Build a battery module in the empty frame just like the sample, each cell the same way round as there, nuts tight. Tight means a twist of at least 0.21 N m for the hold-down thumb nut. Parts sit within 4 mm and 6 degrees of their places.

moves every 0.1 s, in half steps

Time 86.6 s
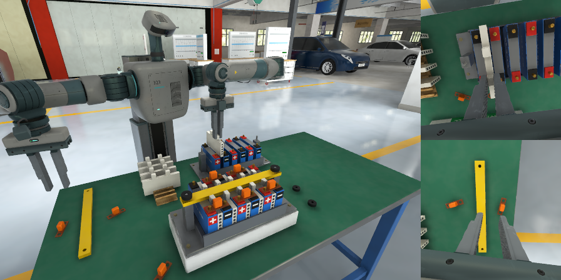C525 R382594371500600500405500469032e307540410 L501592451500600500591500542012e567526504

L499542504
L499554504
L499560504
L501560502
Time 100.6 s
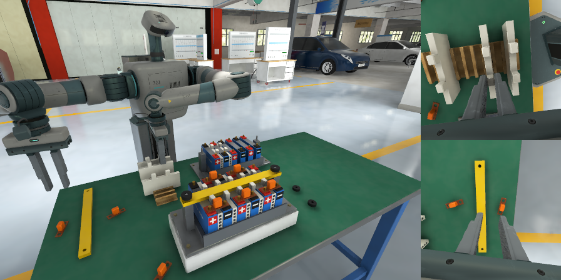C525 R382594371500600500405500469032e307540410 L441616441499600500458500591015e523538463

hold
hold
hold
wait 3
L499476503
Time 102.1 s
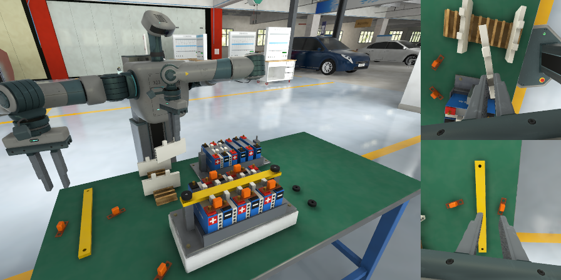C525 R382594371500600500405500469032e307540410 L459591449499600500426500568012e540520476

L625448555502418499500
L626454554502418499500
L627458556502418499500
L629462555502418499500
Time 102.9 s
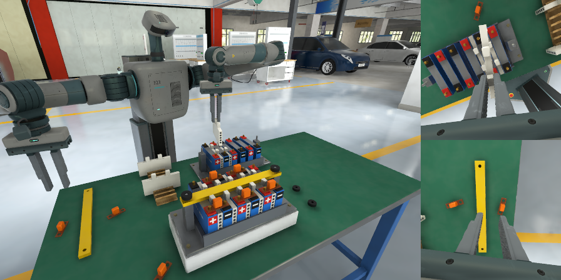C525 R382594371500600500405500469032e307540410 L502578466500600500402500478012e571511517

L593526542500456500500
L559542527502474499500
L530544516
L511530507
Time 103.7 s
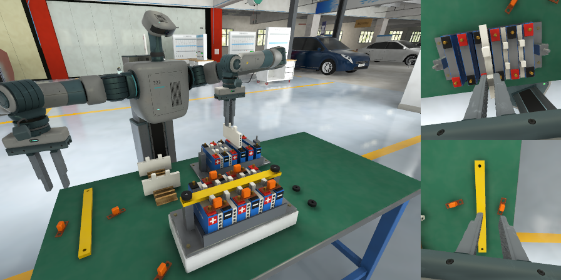C525 R382594371500600500405500469032e307540410 L515586472500600501409500458012e577517530

hold
L499510503
L497522503497500499500
L497528505
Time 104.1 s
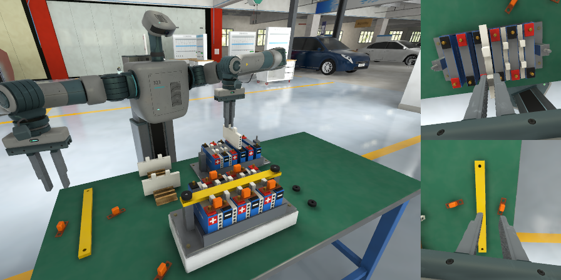C525 R382594371500600500405500469032e307540410 L515588472500600500409500458012e577518529

L497528505
L499524504
L499524504
L501530502
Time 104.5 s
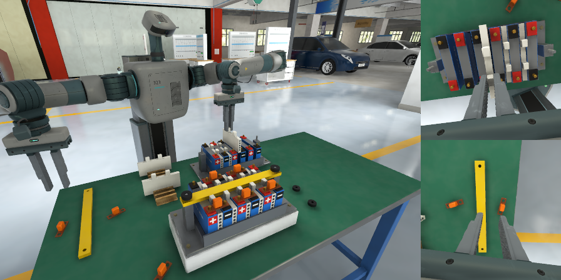C525 R382594371500600500405500469032e307540410 L515592472500600500409500458012e578520529

L499542503
L499554503
L499562504e504536492
L501560504
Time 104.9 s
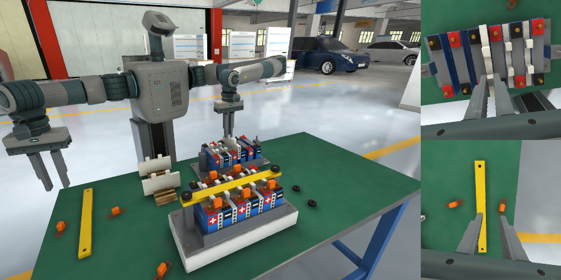C525 R382594371500600500405500469032e307540410 L515602472500600500409500458012e578526528

L501556504
L501544502
L501532502
hold
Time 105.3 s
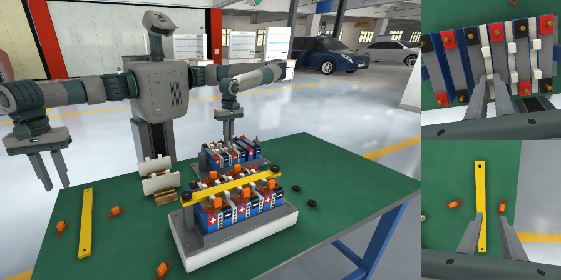C525 R382594371500600500405500469032e307540410 L515609472500600500409500458012e579531527

L499506503
hold
hold
hold
L501498502500500500510
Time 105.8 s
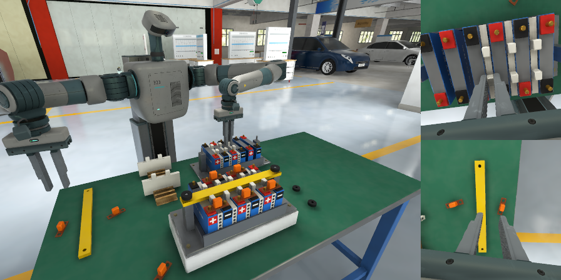C525 R382594371500600500405500469032e307540410 L515610472500600500409500458012e579532527

L501494502500500500509
L501476502
L498456501498502501500
L490432495498504501500
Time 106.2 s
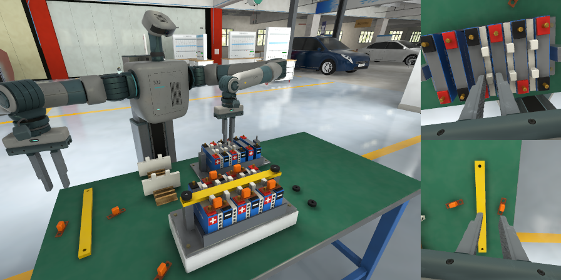C525 R382594371500600500405500469032e307540410 L514605472500600500409500459021e579530527

L476422485500512500500
L452424461500530500500
L424440440502548499511
L407458425500564500500e437470382
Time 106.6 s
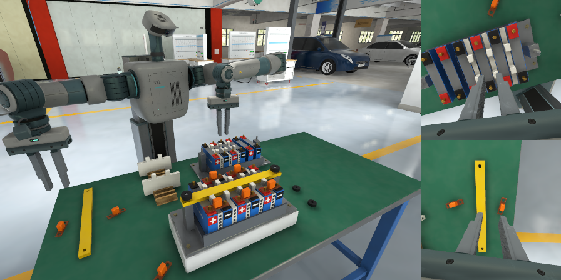C525 R382594371500600500405500469032e307540410 L506594465500600500403500476032e574522519

L396474418500574500500e428482374
L393486415501578502500
L391494415501580502500
L391500415499580503500
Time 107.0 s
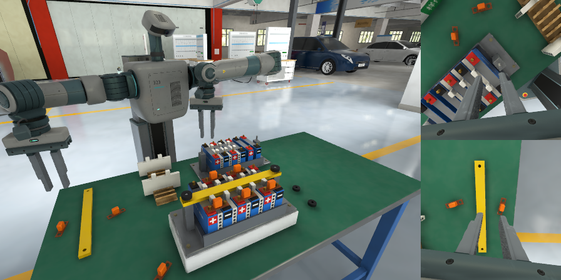C525 R382594371500600500405500469032e307540410 L488591450500600501402500522032e561520497

L390504413498580501500
L393508415498580501500
L393512415498580501500
L393518415498580501500e394524412
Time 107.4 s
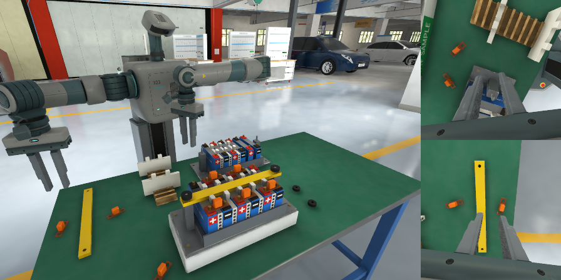C525 R382594371500600500405500469032e307540410 L472592436500600501419499559032e545523479

L395528416498578501500e392530419
L404542424498570501500e398536430
L418552434496556501500e413544444
L444554455496536501500e437542461
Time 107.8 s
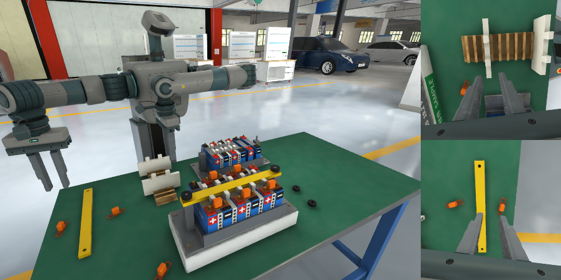C525 R382594371500600500405500469032e307540410 L453600421500600501453499588032e528529466

L469548474496518501500e464534478
L489532491498508501500
L497516499498502501500
hold
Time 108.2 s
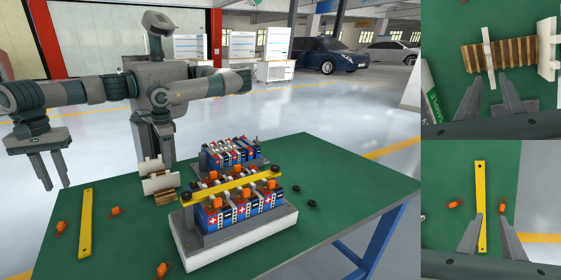C525 R382594371500600500405500469032e307540410 L451605419500600501458499591032e523533464

hold
L501498502
hold
L501508504
L502524506
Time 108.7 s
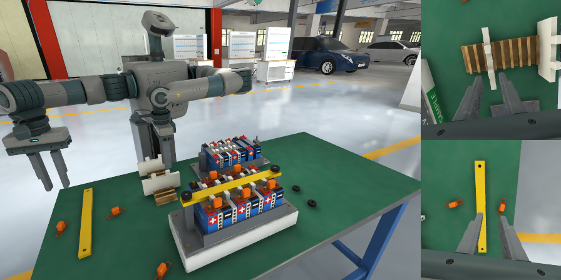C525 R382594371500600500405500469032e307540410 L451606419500600500458500591032e523533464

L502540506
L501546504
L501542504
L501528502
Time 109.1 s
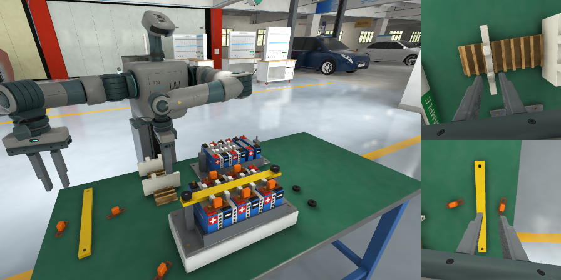C525 R382594371500600500405500469032e307540410 L451613419500600500458500591032e524538463

L499516503
L499506503
L499500503497500499468
hold
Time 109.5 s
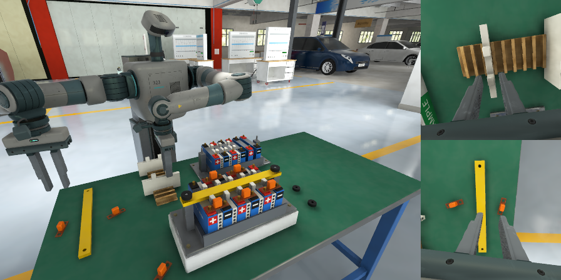C525 R382594371500600500405500469032e307540410 L451615419500600500458500591032e524540463

L501496502
L501496504
hold
hold
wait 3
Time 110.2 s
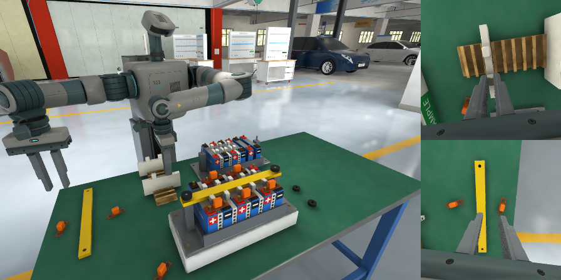C525 R382594371500600500405500469032e307540410 L451615419500600499458501591012e524539463

L501478502
L501454504
L509426508500504500500
L521408514500508500500
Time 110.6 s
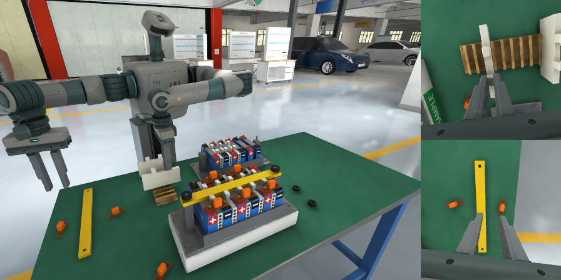C525 R382594371500600500405500469032e307540410 L452607420500600499459501591012e524536464

L547404529500522500500e543440528
L570408543501538502500
L590420553501552502500
L599430559502560499500
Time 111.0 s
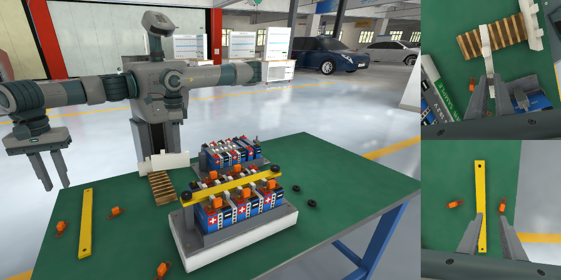C525 R382594371500600500405500469032e307540410 L464592426499600499480501598012e534527471

L604440561502564499500
L605444561501566497500
L609448564502566499500
L611452563502566499500
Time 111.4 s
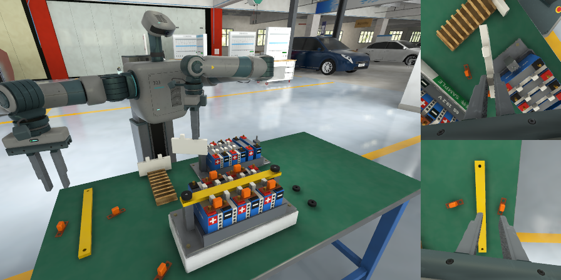C525 R382594371500600500405500469032e307540410 L481583436500600500519501598012e550524483

L611456565500566500500e580494588
L611458565500566500500e578496593
L611460565500566500500e572498595
L612466567502566499500e567500598
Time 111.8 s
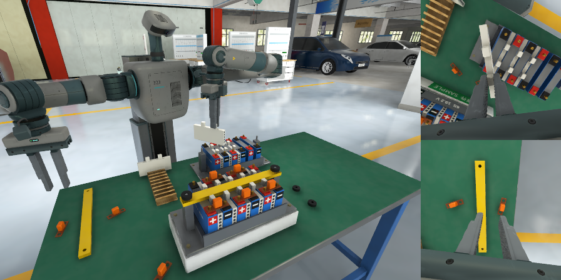C525 R382594371500600500405500469032e307540410 L500576447499600499555501584012e564523499

L614472567501566497500e564488608
L616480568499566498500e560490615
L612492567500564500500e555504613
L606510563500558500500
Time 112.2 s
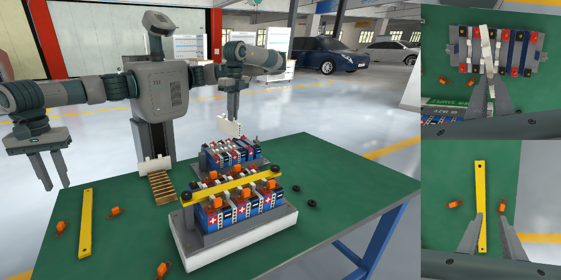C525 R382594371500600500405500469032e307540410 L520574458499600499582501557012e574522518

L588536552502544499500
L565554538501530497500
L537560524502518499500
L516550512
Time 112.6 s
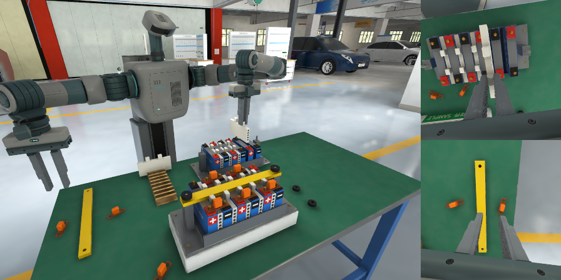C525 R382594371500600500405500469032e307540410 L530582464500600500591500542012e580529530

L506532506
hold
hold
L499498503
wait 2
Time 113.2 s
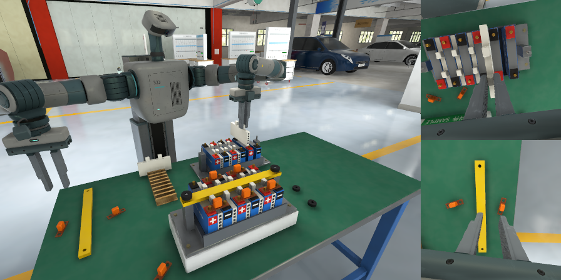C525 R382594371500600500405500469032e307540410 L530585464500600501591500541012e580532531

hold
L499510503497500499500
L498520501
L498528501
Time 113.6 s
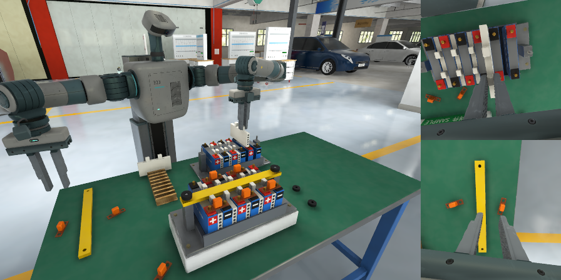C525 R382594371500600500405500469032e307540410 L530588464500600500591500541012e580533531

L498526501
L501526502
L501524504
L501532504
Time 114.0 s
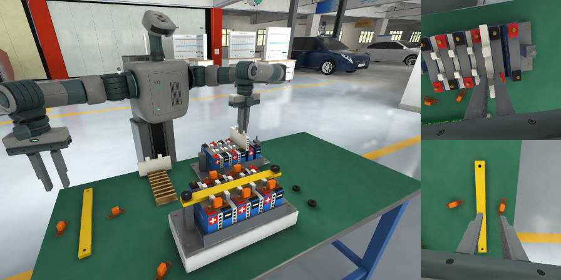C525 R382594371500600500405500469032e307540410 L530592464500600500591500541012e581536531

L499542504
L499554503
L499560503e500532500
L501560502e501532502
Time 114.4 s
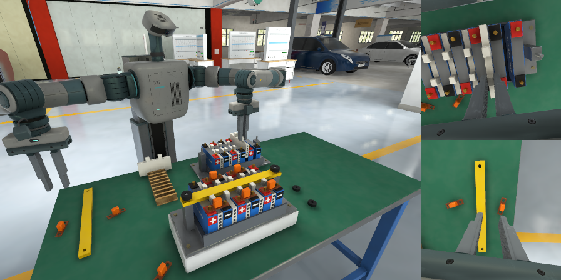C525 R382594371500600500405500469032e307540410 L530602464500600500591500541012e581541531

L501556502e501530504
L501544504
L499532504
hold
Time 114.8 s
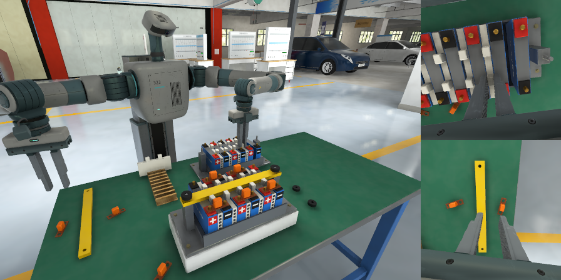C525 R382594371500600500405500469032e307540410 L530609464500600500591500541012e581546532

L501506502
hold
L501500502
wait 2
L501498502500498500510
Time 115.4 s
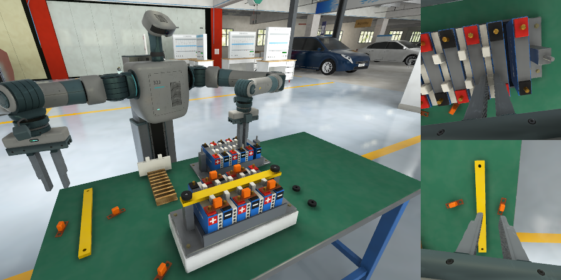C525 R382594371500600500405500469032e307540410 L530609464500600500591500541012e581546532

L501494502500498500509
L501476502
L497456503
L486434502498498501500
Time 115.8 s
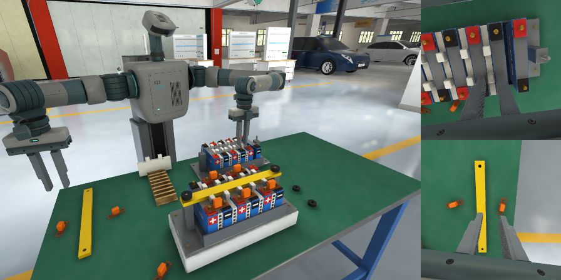C525 R382594371500600500405500469032e307540410 L530605464500600500591500542021e581544532

L468422500498492501500
L436426495500476500500
L403440491500460500511
L379460488502444499500e460456400
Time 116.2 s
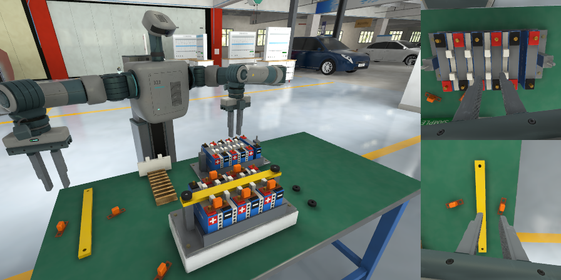C525 R382594371500600500405500469032e307540410 L518594462500600499583500556032e579537525

L368474488500436500500
L364484487500430500500
L362492489501428502500
L362496487501428502500
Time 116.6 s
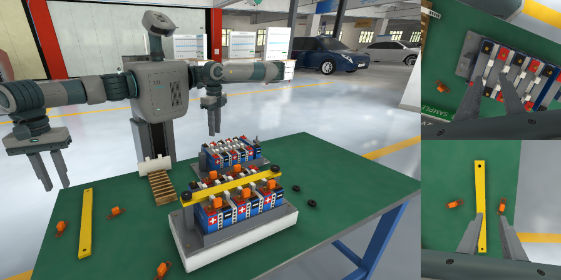C525 R382594371500600500405500469032e307540410 L498591460501600499559500581032e569531505

L362500487501428502500
L360504488501428502500
L362506487499428503500
L362508487499428503500
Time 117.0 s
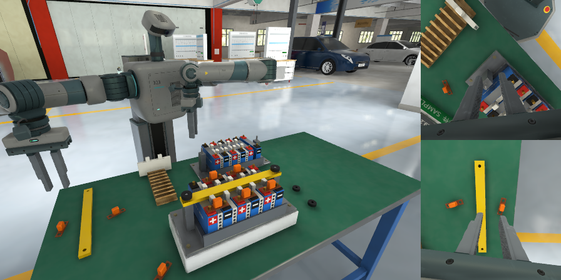C525 R382594371500600500405500469032e307540410 L472592457501600500516500599032e554527486

L364512487499428503500
L364520487501428502500
L366526488500430500500e382492420
L377540489498440501500e388502431
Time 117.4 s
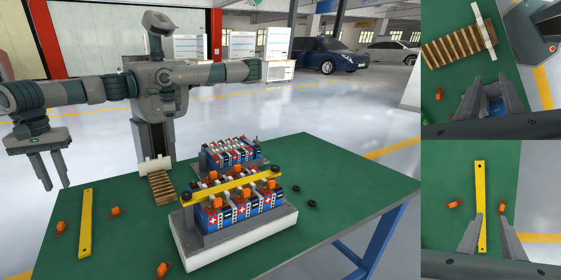C525 R382594371500600500405500469032e307540410 L449596454501600501475500597032e534525471

L394550492498452501500
L425552495499470503500
L458546499499484503500
L481530500
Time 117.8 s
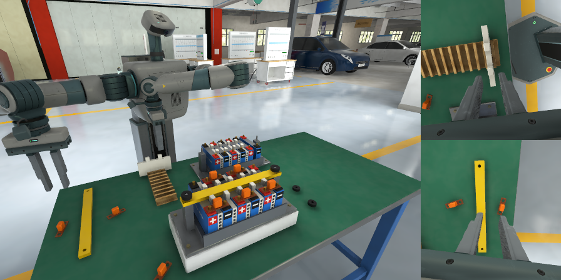C525 R382594371500600500405500469032e307540410 L437604452500600500458500591032e521527463

hold
hold
L501498502500500500500
L501498504
hold
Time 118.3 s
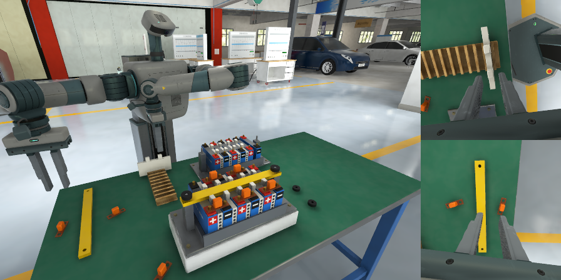C525 R382594371500600500405500469032e307540410 L436605452500600500458500591032e520529462

L501508502
L500528500
L498542501
L499548503500502500500
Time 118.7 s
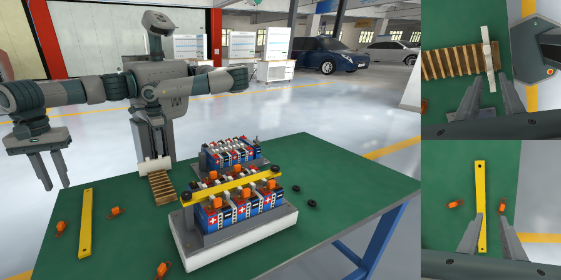C525 R382594371500600500405500469032e307540410 L436610452500600500458500591032e520531462

L499542503
L501530502
L501516502
hold
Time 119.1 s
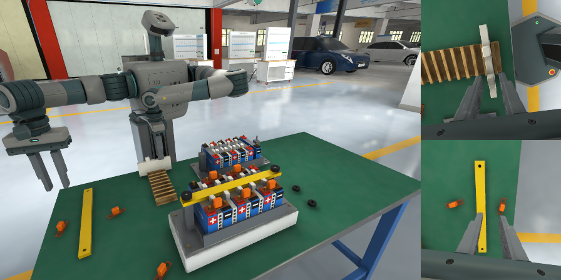C525 R382594371500600500405500469032e307540410 L436615452500600500458500591032e519535462

L499500504500500500468
hold
L501496502
L501496502
hold
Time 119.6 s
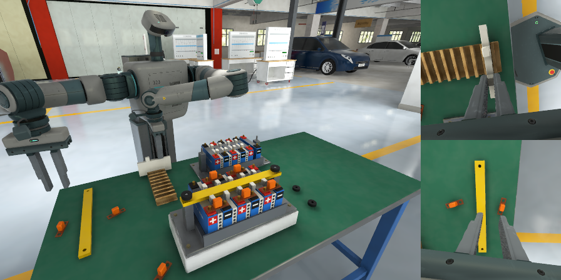C525 R382594371500600500405500469032e307540410 L436615452500600501458500591012e519535462

hold
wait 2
L501474504
L503450503
L515420508498496501500
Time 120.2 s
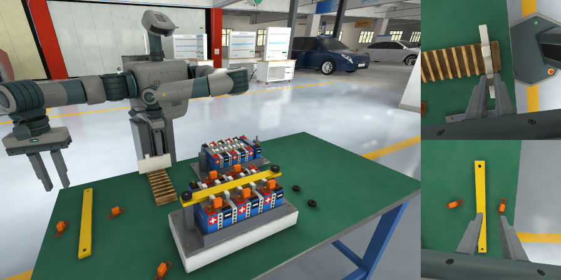C525 R382594371500600500405500469032e307540410 L436610452500600500458500591012e520533462

L533404512498490501500
L564402522500476500500
L591410528500462500500
L612422534502448499500
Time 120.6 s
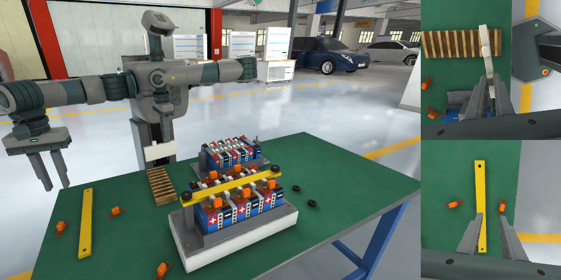C525 R382594371500600500405500469032e307540410 L447595455500600499445500584012e529523468

L622432539502440499500
L627442541502436499500
L629448541500436500500
L630452540500436500500
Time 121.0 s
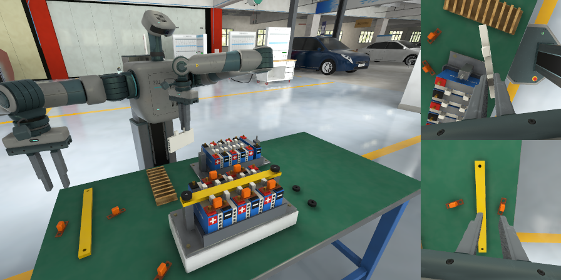C525 R382594371500600500405500469032e307540410 L469585461499600499419500558012e548516484

L632456540501436497500
L633458542501434497500e591470628
L633460542501434497500e585474635
L634462543500436500500
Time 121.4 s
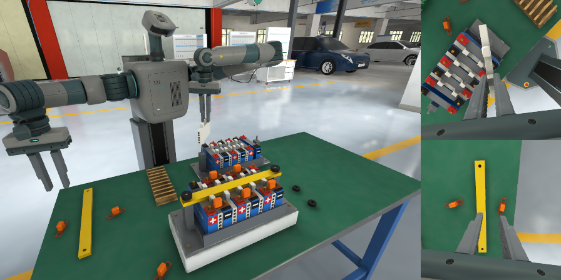C525 R382594371500600500405500469032e307540410 L491578468500600500403500523012e564511505

L635466543500436500500
L635472543500436500500
L637478542501436497500
L635492543501438497500
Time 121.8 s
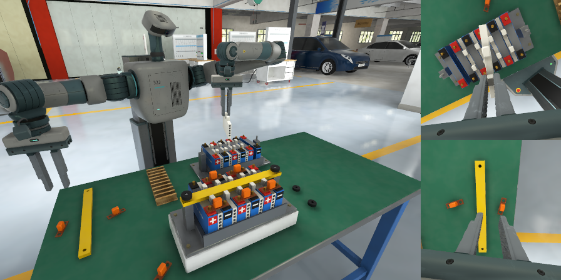C525 R382594371500600500405500469032e307540410 L514574475499600500401499485012e576511530

L632506540501442497500
L614532535499454498500
L589552528499468498500e522542577
L552560519499482498500e514536544
